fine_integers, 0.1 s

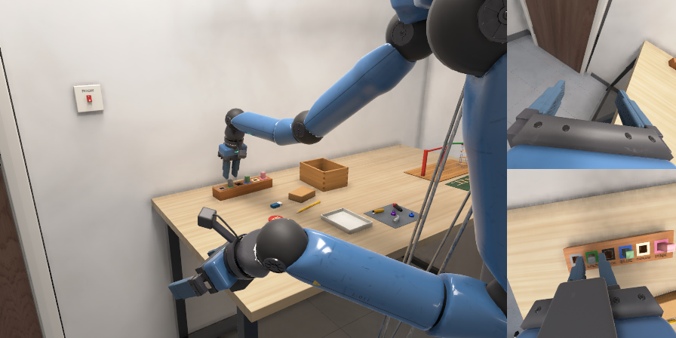R 618 -582 85, 19 -17 -97, -68 -73 0, 27. L 465 131 143, 76 -36 -54, -36 -93 12, 94. Base. Camera 224 672 530, 22 -92 -31, -97 -23 -2
61803,-58247,8520,28168,-11063,3717,2696,46504,13106,14279,25090,-3869,13242,9400,0,0,0

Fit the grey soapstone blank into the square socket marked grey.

61819,-58253,8282,28159,-11054,3726,2696,46511,13120,14273,25088,-3868,13241,9400,13,-5,3
